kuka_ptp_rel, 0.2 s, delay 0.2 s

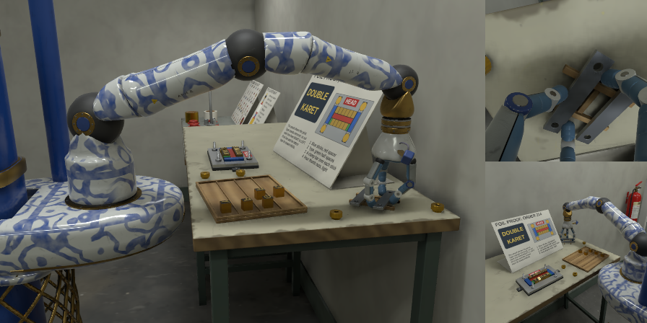R joints 18 63 29 49 -27 74 -136, 682 -70 19, -1 0 -100, -77 64 0, 54, tips 0 -7 146, 41 27 147, -41 27 146. Torso joints 507. Base. Camera 236 -938 359, 13 96 -26, 99 -14 -2

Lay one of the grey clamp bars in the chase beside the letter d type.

PTP_REL {A1 -0.03, A2 -0.36, A3 0.07, A4 -0.23, A5 0.12, A6 0.57, A7 -0.07}
GRIP(38.1)
